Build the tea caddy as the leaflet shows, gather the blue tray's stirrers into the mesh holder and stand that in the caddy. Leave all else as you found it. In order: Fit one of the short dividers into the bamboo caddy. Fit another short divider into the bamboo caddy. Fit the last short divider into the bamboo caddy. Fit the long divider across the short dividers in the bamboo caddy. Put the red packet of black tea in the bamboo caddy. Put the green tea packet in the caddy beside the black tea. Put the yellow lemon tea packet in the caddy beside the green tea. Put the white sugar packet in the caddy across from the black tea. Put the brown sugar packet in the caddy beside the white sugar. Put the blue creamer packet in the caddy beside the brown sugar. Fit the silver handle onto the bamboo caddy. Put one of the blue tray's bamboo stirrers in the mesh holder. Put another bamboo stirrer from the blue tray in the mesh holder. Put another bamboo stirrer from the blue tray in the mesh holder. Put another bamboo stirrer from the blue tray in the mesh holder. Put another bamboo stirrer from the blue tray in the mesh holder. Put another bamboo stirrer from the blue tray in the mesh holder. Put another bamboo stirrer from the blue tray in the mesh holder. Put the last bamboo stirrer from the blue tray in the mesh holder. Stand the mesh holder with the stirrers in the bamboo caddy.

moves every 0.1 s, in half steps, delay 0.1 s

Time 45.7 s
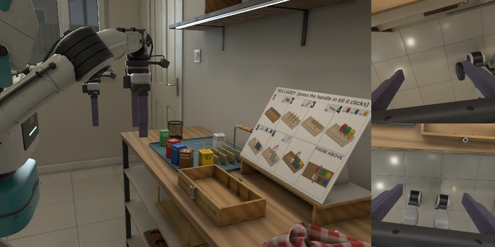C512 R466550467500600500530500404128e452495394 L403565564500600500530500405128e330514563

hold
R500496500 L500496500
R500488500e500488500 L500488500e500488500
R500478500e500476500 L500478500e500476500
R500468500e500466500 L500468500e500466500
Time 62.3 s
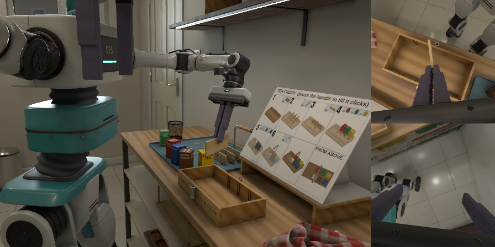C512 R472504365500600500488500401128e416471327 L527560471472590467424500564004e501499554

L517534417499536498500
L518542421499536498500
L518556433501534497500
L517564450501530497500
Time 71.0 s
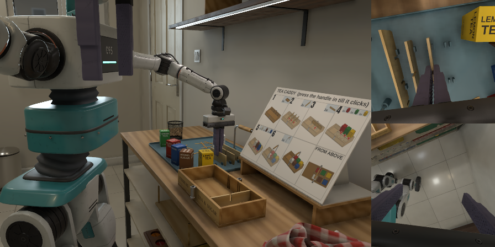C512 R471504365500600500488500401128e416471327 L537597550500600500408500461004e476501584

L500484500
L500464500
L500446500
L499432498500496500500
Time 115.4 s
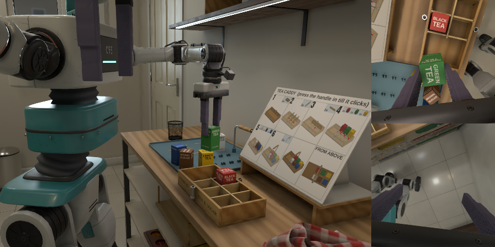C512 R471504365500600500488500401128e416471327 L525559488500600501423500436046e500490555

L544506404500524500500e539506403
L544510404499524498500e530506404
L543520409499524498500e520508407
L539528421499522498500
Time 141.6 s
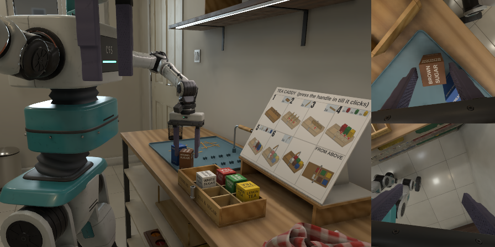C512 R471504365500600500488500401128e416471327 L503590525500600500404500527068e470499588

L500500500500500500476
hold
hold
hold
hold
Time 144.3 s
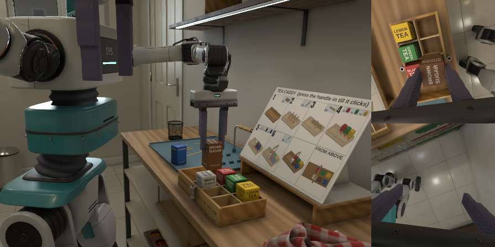C512 R471504365500600500488500401128e416471328 L521562454499600501405500468046e508489530

L507534474497490499500
L503522493
L502508499499498498500
hold
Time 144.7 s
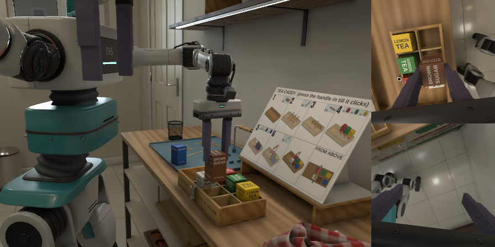C512 R471504365500600500488500401128e416471328 L523568449500600500407500462046e508493522

L500500500
L501504502
L501524502504502502500
L500544500507502503500e500512478
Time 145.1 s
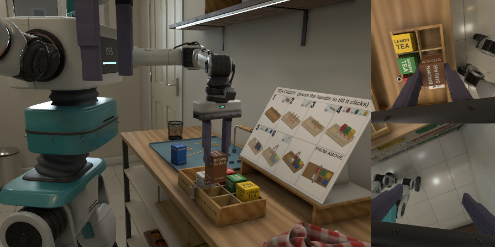C512 R471504365500600500488500401128e416471327 L523569449500600501408500462046e508493522

L499546498507500503500e500516474
L500542500
L500542500502500499500
L501542502
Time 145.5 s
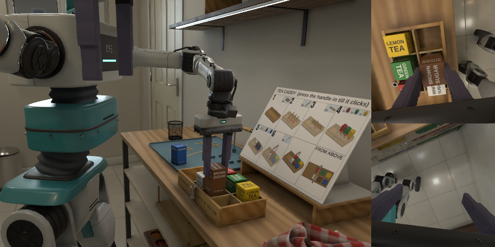C512 R471504365500600500488500401128e416471327 L523580449498600505407500462046e508499517

L500542500500500500500
L500542500
L500534500
L500520500
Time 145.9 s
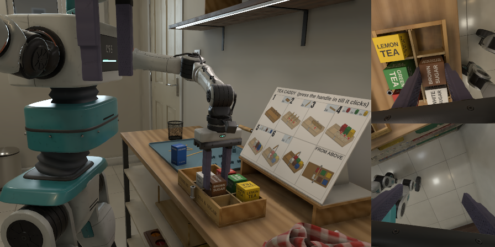C512 R471504365500600500488500401128e416471327 L523588449498600505407500462046e508503517

L500510500
hold
hold
hold
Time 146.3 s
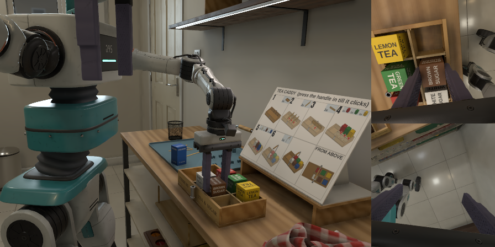C512 R471504365500600500488500401128e416471327 L523589449498600505407500462046e507504516

L500504500500500500509
L500500500
hold
hold
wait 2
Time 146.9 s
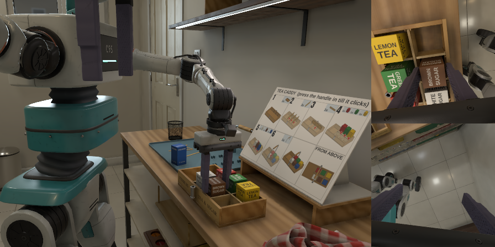C512 R471504365500600500488500401128e416471327 L523590449498600505407500462055e507504516

hold
L500482500
L500464500500502500513
L501446504499506498500e504464514
L499434513497512499500
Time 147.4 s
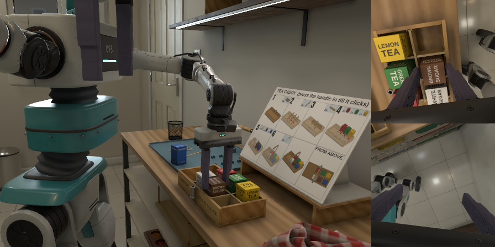C512 R471504365500600500488500401128e416471327 L523586449498600505407500463055e508502517

L494430538496522501500
L490434564494530499500
L486448584492534498500
L482464593493536500500e477478611
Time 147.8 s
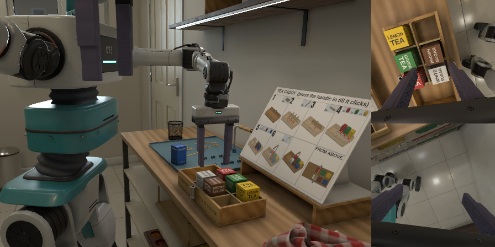C512 R471504365500600500488500401128e416471327 L522571457500600501402501478068e508494529

L480474597494536502500
L477480596494536502500
L474486599494536502500
L474492601492536503500
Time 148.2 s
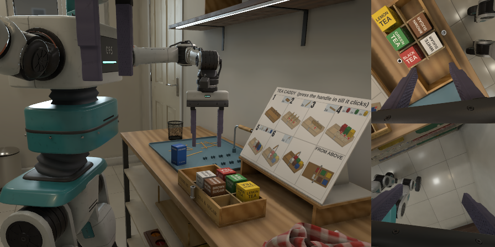C512 R471504365500600500488500401128e416471327 L518564478500600495400501506068e501491555

L472496600492534503500
L470498599495534503500e423498587
L469502598495536503500
L467506599493536504500
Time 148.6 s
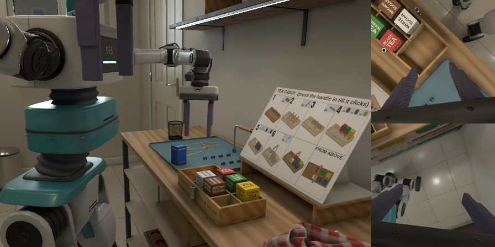C512 R471504365500600500488500401128e416471327 L510563503497599489407501536068e480492581

L465510600494536506500
L464514598494536506500
L462522595494536506500
L461530590496536505500
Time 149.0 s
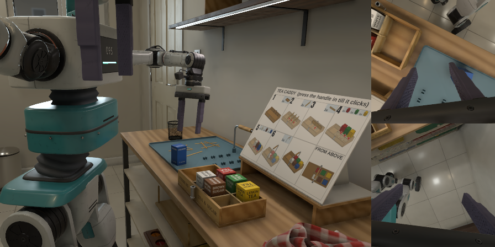C512 R471504365500600500488500401128e416471327 L504565522490598485418500557068e464494591

L465544581496536505500
L470554568496532505500
L480552542498524504500
L490540518499518503500
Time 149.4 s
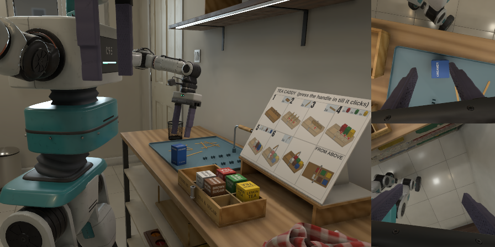C512 R471504365500600500488500401128e416471327 L496574540482597485435500576068e449496597

L497522507
hold
L500500500500500500500
hold
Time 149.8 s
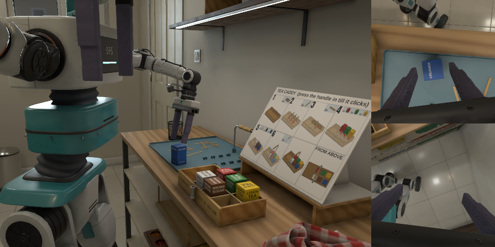C512 R471504365500600500488500401128e416471327 L494579543480597486442500581068e449496596

hold
L502516499500498500500
L503530498
L502536499500498500500
L502534499
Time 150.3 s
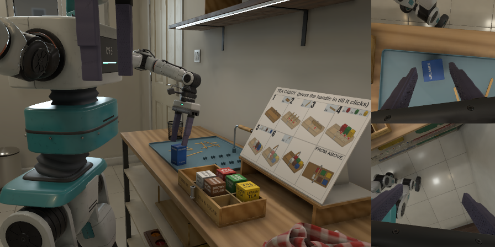C512 R471504365500600500488500401128e416471327 L495583543480597485441500581068e451497596

L500530500
L500522500
L500512500
L500504500
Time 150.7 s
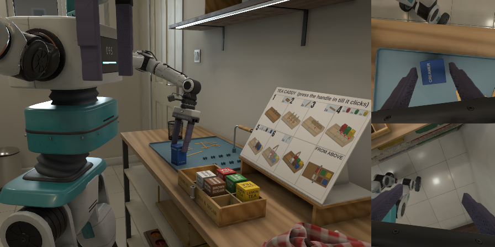C512 R471504365500600500488500401128e416471327 L495589543480597485441500581068e452498596

hold
L500500500500500500476
hold
hold
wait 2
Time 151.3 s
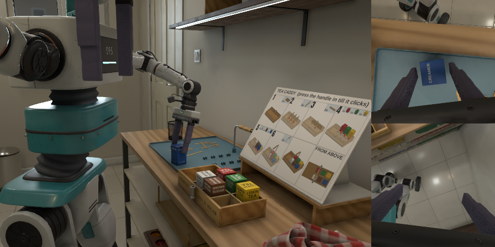C512 R471504365500600500488500401128e416471327 L495590542480597485441500581068e452498596

hold
hold
hold
L500484500
L500464500
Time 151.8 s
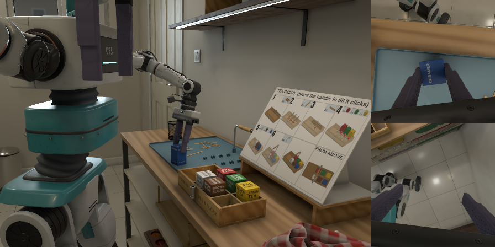C512 R471504365500600500488500401128e416471327 L495590543480597485441500581046e452498596

L501446497500498500500
L502436489500492500500
L513436462500482500500e513490498
L521442431500474500500e541490490
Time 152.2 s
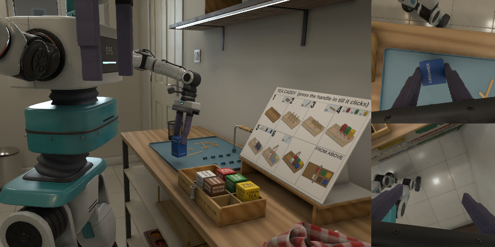C512 R471504365500600500488500401128e416471327 L495577541481597484437500577046e451496596

L526456413501468502500e560492482
L529468406499468503500e568494476
L530474404498468501500
L531478402499466498500
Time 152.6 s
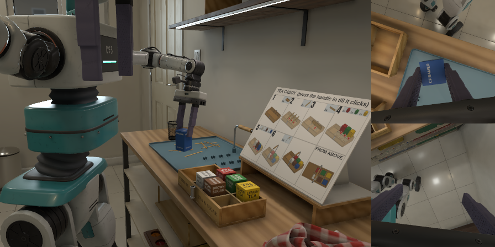C512 R471504365500600500488500401128e416471327 L501569524484597481422499563046e462495592

L530480401499466498500
L530482401500468500500
L531484402498468501500e571490444
L533484401497466499500e568486436
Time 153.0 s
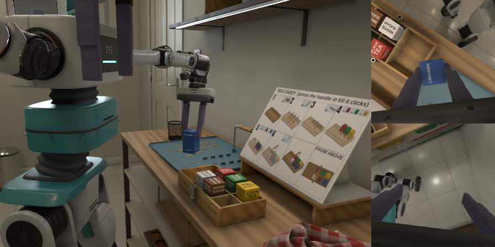C512 R471504365500600500488500401128e416471327 L508564499490597478408499539046e482493579

L531486402499466498500e565488431
L529488402500468500500e561490426
L531488402499468498500
L531490402497468499500
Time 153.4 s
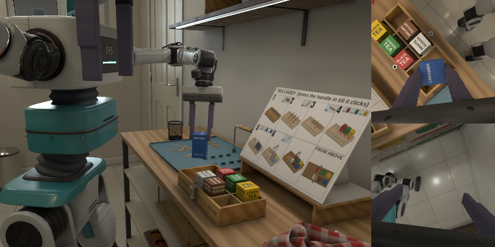C512 R471504365500600500488500401128e416471327 L514561480495597476402500518046e493491567

L530492401497468499500
L530496401500466500500
L531500402500466500500e532488407
L531504402499468498500
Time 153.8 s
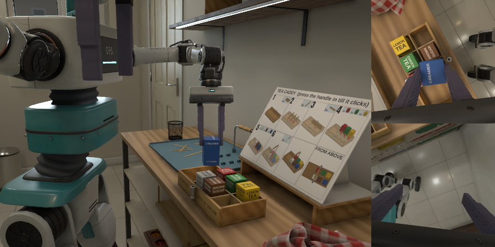C512 R471504365500600500488500401128e416471327 L522560455502597476401499489046e505489542

L530514408499470498500
L526526420499470498500
L518534447499476498500
L511532476499486498500
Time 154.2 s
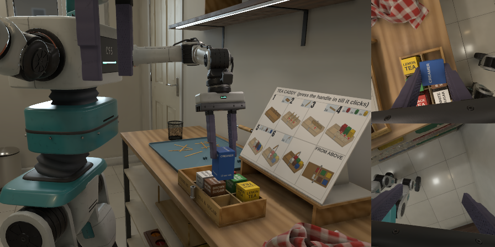C512 R471504365500600500488500401128e416471327 L528563437507597477405500469046e508490526

L506520494499494498500
hold
hold
hold
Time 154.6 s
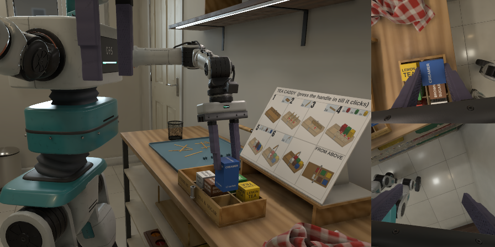C512 R471504365500600500488500401128e416471327 L529567434509597477407500463046e508493522

hold
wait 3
L501522502
L501546502500498500500
L500548500
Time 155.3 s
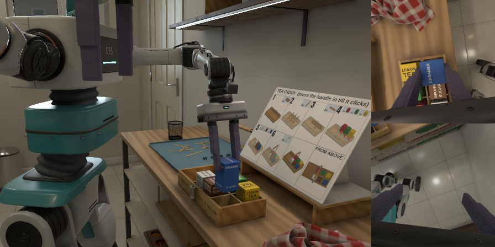C512 R471504365500600500488500401128e416471327 L529571434510597478407500463046e508496522

L499540498e499516498
L500540500e498514501
L498542501e499518498
L500544500
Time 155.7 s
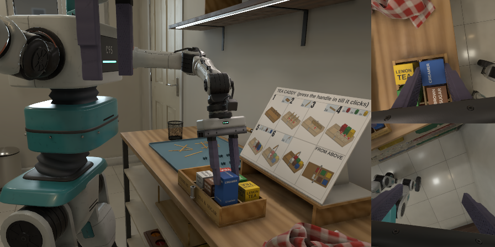C512 R471504365500600500488500401128e416471327 L529579434510597477408500462046e508499522

L500542500
L500532500
L500520500
L500508500
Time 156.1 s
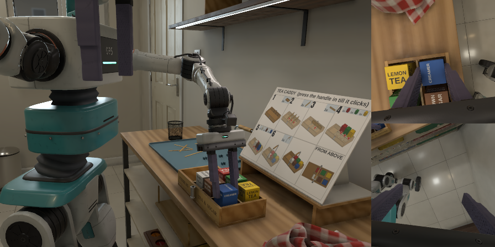C512 R471504365500600500488500401128e416471327 L529588434510597477407500462046e508503521

hold
hold
L500502500500500500509
L501500502
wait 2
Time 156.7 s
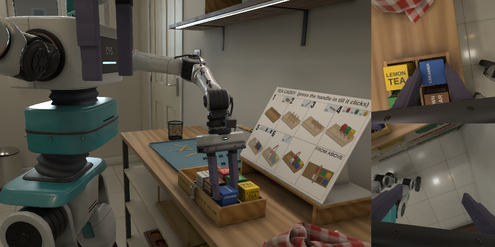C512 R471504365500600500488500401128e416471327 L529589434510597477407500462046e508504521

hold
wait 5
L499500498
hold
hold
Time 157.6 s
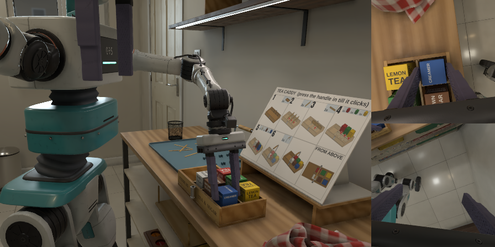C512 R471504365500600500488500401128e416471327 L529589434510597477407500462055e508504521

hold
L500482500
L500462500500500500485
L502444506
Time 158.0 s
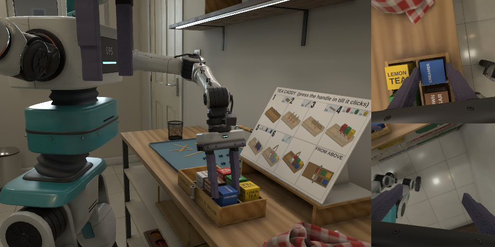C512 R471504365500600500488500401128e416471327 L529585434510597477408501462055e508502521

L503434519503500501500e502458518
L510434548504500502500e500454540
L517444577504500502500
L521454594505500504500
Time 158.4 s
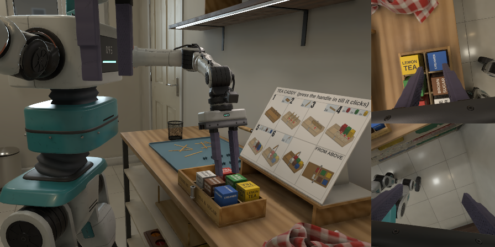C512 R471504365500600500488500401128e416471327 L531571444509597479408501462040e508493531

L523464600507500503500
L524472602507500503500
L525476603507500503500e476482573
L528480604507500503500e475482564
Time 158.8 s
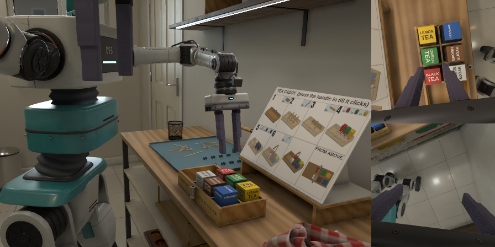C512 R471504365500600500488500401128e416471327 L537564467508598483408501462040e503489548

L528482604507500503500e473488561
L528484604e473496556
L528486604505500504500e470494553
L531488604507500503500
